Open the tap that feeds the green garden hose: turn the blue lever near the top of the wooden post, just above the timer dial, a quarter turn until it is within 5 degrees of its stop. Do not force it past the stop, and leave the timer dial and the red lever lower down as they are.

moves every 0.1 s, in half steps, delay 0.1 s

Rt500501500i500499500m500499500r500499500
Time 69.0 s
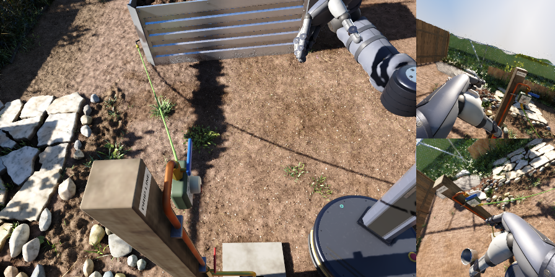C554 R551598384502547411412543521096t515488623i521606624m504606625r487607622l472604602e591633461 L589603247437548561578530556096t515512623i521394624m504394625r487393622l472396602e669663225

R492502497496504500500t500509501i500491501m500491500r500491500l500493504
R475508494492510499500t500511501i500487501m500488500r500488500l500491505 L500500500
R459516490486516495500t500515501i500486501m500488500r500488500l501491504
R444524485477522494500t500513500i500488500m500488500r500488500l501490504
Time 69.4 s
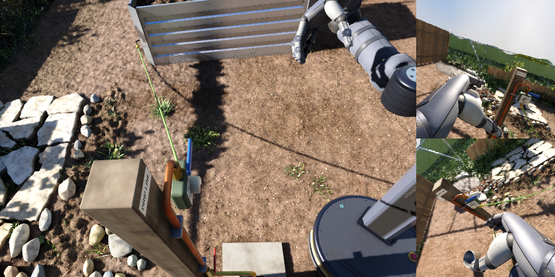C554 R548599383498543410414545523083t515498624i521594625m504596625r488597622l472597606e591634462 L589603247437548561578530556096t515512623i521394624m504394625r487393622l472396602e669663225

R436534484475526494500t500512500i500489500m500488500r500488500l500492503
R436540482475528494500t500512500i500489500m500488500r500488500l500491502
R438542480475528494500t500505500i500495500m500494500r500495500l500493500
R442544479473528494500t500503500i500496500m500495500r500495500l500497500
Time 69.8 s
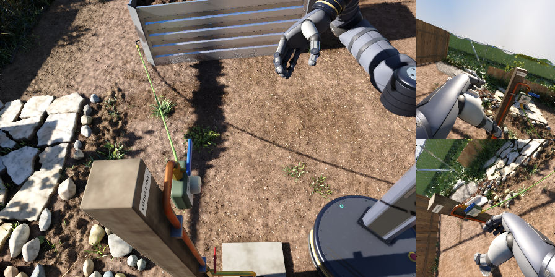C554 R533606378482526405421554530053t515513624i521580626m504582625r488582622l473585610e594638462 L589603247437548561578530555096t515512623i521394624m504394625r487393622l472396602e669663225

R444546479473528494500t500503500i500498500m500496500r500496500l500497499
R444550477475530494500t500507499i500495499m500498499r500497500l500496500
R444550477475528492500t500502500i500499500m500498500l500497500
R445550475473528492500t500507499i500496499m500497499l500499500
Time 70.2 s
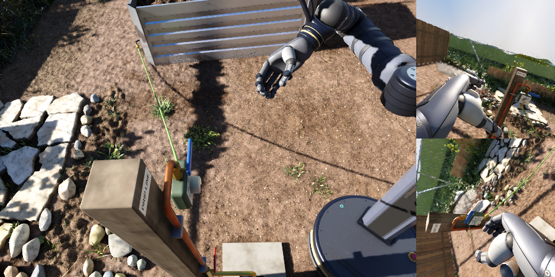C554 R520616374463509408430563534044t515518624i521576625m504578625r488578622l473580609e598638463 L589603247437548561578530556096t515512623i521394624m504394625r487393622l472396602e669663225

R445550475473528494500t500498500i500501500m500499500e472490497
R445552473475528494500e453494490
R443550471475528492500e440500485 Le500500500
R443548469473528492500
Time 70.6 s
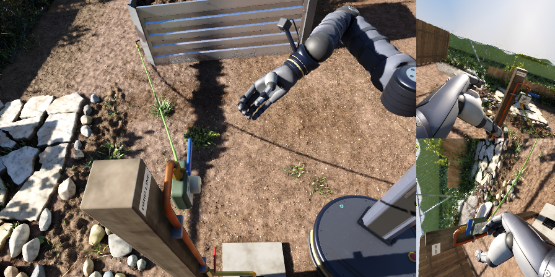C554 R507626368445494417441573534044t515517624i521576625m504577625r488578622l473580609e592637462 L589603247437548561578530556096t515512623i521394624m504394625r487393622l472396602e669663225

R443544469473528494500
R443540467475528494500
R441536467475528492500
R437530466473528492500
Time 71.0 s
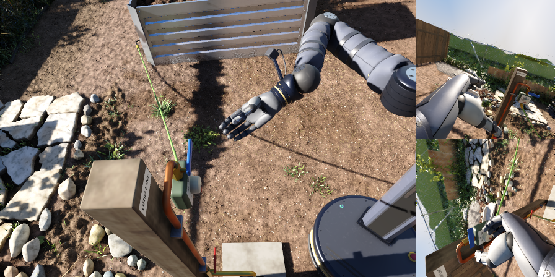C554 R494635362429482432451582530045t515516624i521577625m504577625r488578622l473580609e576637456 L589603247437548561577530556096t515512623i521394624m504394625r487393622l472396602e669663225

R441522465475526494500
R447514469479524494500
R453506474484520496500
R464500479488514497500
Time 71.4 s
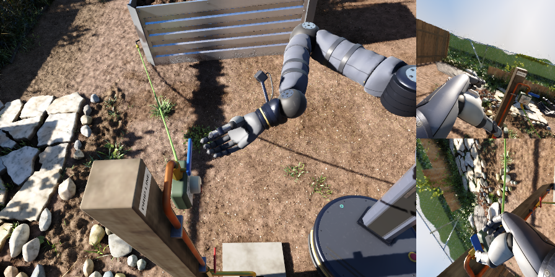C554 R481639355417475450459588524045t515516624i521577625m504577625r488578622l473580609e558637445 L589604247437548561578530556096t515512623i521394624m504394625r487393622l472396602e669663225

R472498485492510497500
R479494488496504498500
R485496493
hold
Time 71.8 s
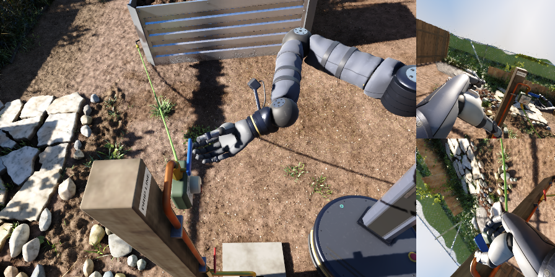C554 R475638352414474457462590521045t515516624i521577625m504577625r488578622l473580609e551636439 L589603247437548561578530556096t515512623i521394624m504394625r487393622l472396602e669663225

hold
hold
hold
R491498493t500504500i500496500m500496500r500495500l500495500
R481496488
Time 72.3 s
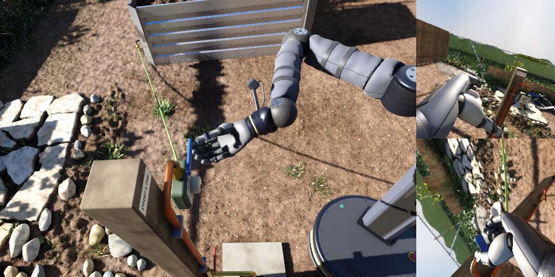C554 R474639352414474457462590521045t515516624i521577625m504577625r488578622l473580609e551636438 L589603247437548561578530556096t515512623i521394624m504394625r487393622l472396602e669663225

R481496488t500504500i500496500m500496500r500495500l500495500
R487498493t500503500i500496500m500496500r500495500l500495500
R494498497t500503500i500496500m500496500r500495500l500495500
Rt500503500i500496500m500496500r500495500l500495500
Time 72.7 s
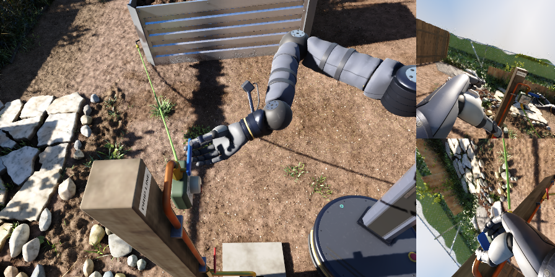C554 R471638350414474456462590521036t515521624i521572625m504572625r488572622l472574609e548636436 L589604247437548561578530556096t515512623i521394624m504394625r487393622l472396602e669663225

Rt500503500i500496500m500496500r500495500l500495500
Rt500503500i500496500m500496500r500495500l500495500
Rt500503500i500496500m500496500r500494500l500495500
Rt500504500i500496500m500496500r500494500l500495500
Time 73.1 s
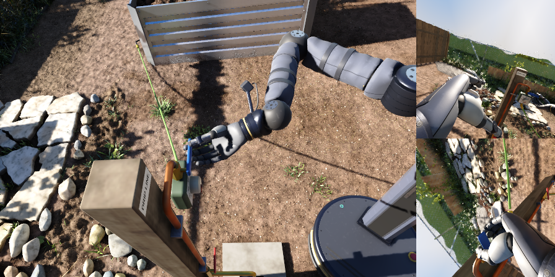C554 R470638350414474456462590521028t515524624i521567625m504567625r488566622l472567609e548636436 L589603247437548561578530556096t515512623i521394624m504394625r487393622l472396602e669663225

Ri500496500m500496500r500494500l500495500
Rt500504500i500496500m500496500r500494500l500495500
Rt500504500i500496500m500498500r500494500l500495500
Rt500501500i500501500m500501500r500494500l500495500
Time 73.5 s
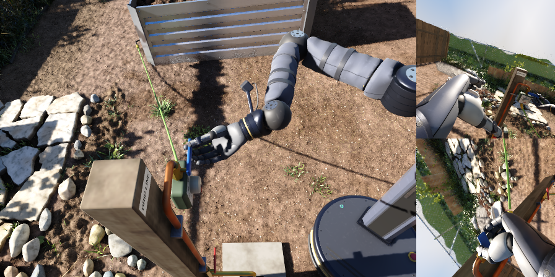C554 R470638350414474456462590521020t515528624i521563625m504563625r488558622l472561609e548636436 L589603247437548561578530556096t515512623i521394624m504394625r487393622l472396602e669663225

Rt500511497i500495498m500497499r500501500l501500500
Rt502522492i499488495m500494497
Rt503531487i499483493m500490496l500502500
Rt502528488i499484494r500499499
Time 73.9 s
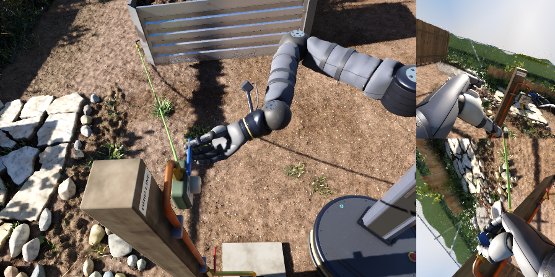C554 R470638350414474456462590521016t516531624i521561625m504562625r487556622l473559609e548636436 L589603247437548561578530556096t515512623i521394624m504394625r487393622l472396602e669663225

R504498502504500500500r501494498l500499500
R504492502512500499500t502527489r501494497
R504482500520500500500m501490496r501495498
R504470498526500500500r500497498
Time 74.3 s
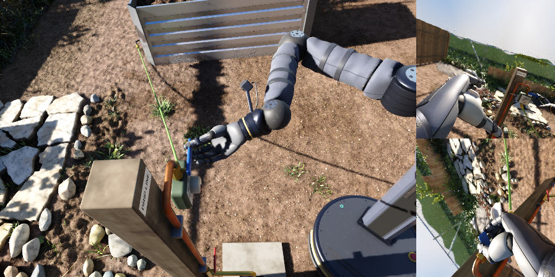C554 R470637350414476455462589525014t516533623i520561624m503562625r488556621l473558609e548636435 L589604247437548561578530556096t515512623i521394624m504394625r487393622l472396602e669663225

R504466496532500501500
R503464492532500501500
R503466490532500501500
R505464486532500501500
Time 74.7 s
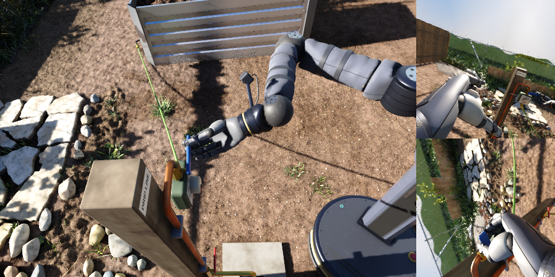C554 R470632349414487451462581544014t515533623i520560624m504563625r487557621l473558609e545635432 L589604247437548561578530555096t515512623i521394624m504394625r487393622l472396602e669663225

R504466482532502501500
R504468480532502501500
R504468478532500501500e478484462
R504470474530500501500e481480466
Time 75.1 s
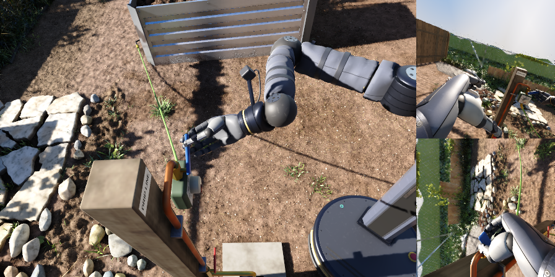C554 R470627347414500449463567564014t514533623i520560624m504563625r487559621l473558609e540633425 L589603247437548561578530555096t515512623i521394624m504394625r487393622l472396602e669663225

R505472471530500501500
R505474467530500501500
R505476465530500501500t506526489i500487495m501488495
R504478461530498503500
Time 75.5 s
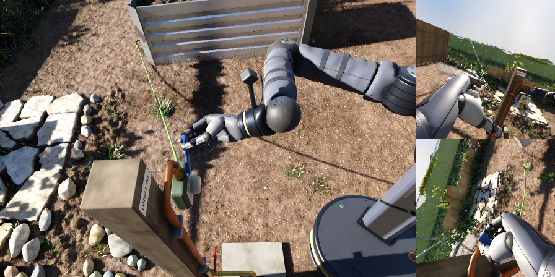C554 R470623343414514451463549579014t513533623i520559624m504564625r487560622l473558609e536629417 L589603247437548561578530555096t515512623i521394624m504394625r487393622l472396602e669663225

R506482459530498503500
R506486457530500501500
R506488457528500501500t508526489i499488496m500487495r501491497
R506492457524498504500
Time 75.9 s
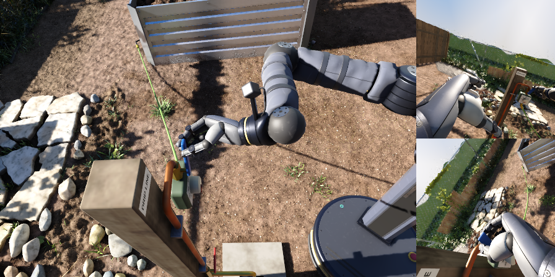C554 R470621338414526456463528589014t512532623i522558624m505564625r487562622l473558609e533626408 L589603248437548561578530555096t515512623i521394624m504394625r487393622l472396602e669663225

R506494461518498502500
R505496465512498501500t509526490r502491497
R505498469506496501500
Rt510526490r501492497
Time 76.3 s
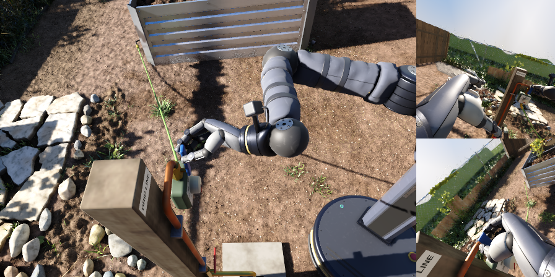C554 R470621334414534462464512592014t512533623i522558624m505564625r487563621l473558609e532624402 L589603248437548561578530555096t515512623i521394624m504394625r487393622l472396602e669663225

hold
hold
Rt511528489i498486496m500484494r501493498
R506502481t506514496i499493498m500492497r501496499
Rt500499500i500499500m500500499r500499500
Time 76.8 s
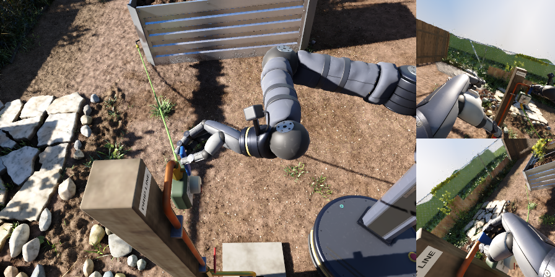C554 R470621333414534462463510592013t513534623i521559625m505564626r487565620l473558609e531623402 L589603248437548561578530556096t515512623i521394624m504394625r487393622l472396602e669663225

R508500481t500498500i501501500m500502500r500501500l500502500
R508502483t500497499i500502499m500502499r500502500l500503500
R507504485t500496500i500501499m500502499r500502500l500505500
R507504487t501491501i499505499m500504499r500506500l500508500
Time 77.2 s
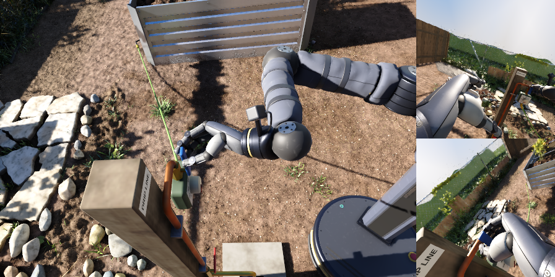C554 R470620332414533461462511592021t512531623i522564626m505570627r487569621l473560609e531623402 L589603247437548561578530555096t515512623i521394624m504394625r487393622l472396602e669663225

R511502489t502484501i499515499m499513498r500510501l499516501
R515502493t502478501i499523499m498521498r500518501l499526500e502490502
R524500500t501474500i498531497m498528496r501531499l499524498e505484508
R535496511t501475499i499530498m499526498r500531499l499524493e507482513
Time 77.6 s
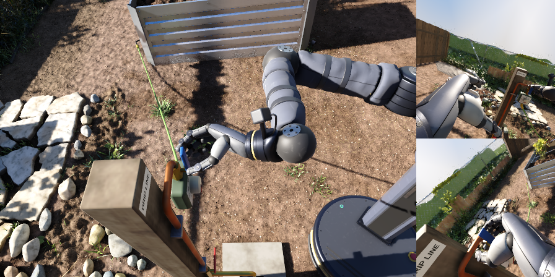C554 R473620330414533460462511592059t514512625i522584625m504588625r487585622l471584610e531623401 L589604246437548561578530556096t515512623i521394624m504394625r487393622l472396602e669663225

R548490520t501481499i500515500m500514500r500517499l501516493e510480519
R561482527t501488499i500502501r500504500e514472525
R567476530i500498501m500499502e519464530
R569470532l500502499e523458532
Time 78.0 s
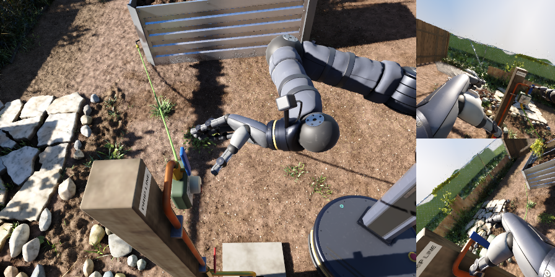C554 R484617335414532460462511592096t515488623i521605625m504607624r488608621l472603603e534618406 L589603247437548562578530555096t515512623i521394624m504394625r487393622l472396602e669663225

R567468534e531446535
R559470535e540438536
R549474532e539446532
R536480525e528464523
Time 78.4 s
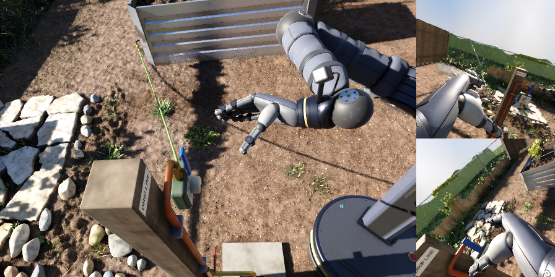C554 R498611343414532460462511592096t515488623i521606624m504606626r488608621l472604602e540607414 L589603247437548562578530555096t515512623i521394624m504394625r487393622l472396602e669663225

R521488514e517478514
R509496505e509490505
hold
hold
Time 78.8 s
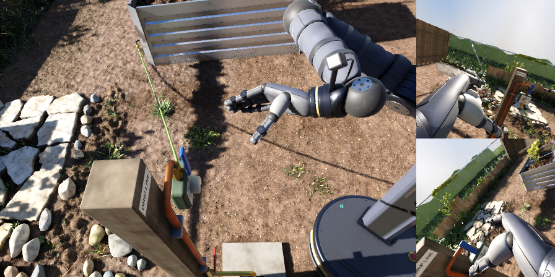C554 R502609345414533460462511592096t515488623i521606624m504606626r488608621l472604602e545601417 L589603247437548561578530556096t515512623i521394624m504394625r487393622l472396602e669663225

hold
hold
hold
R500498500
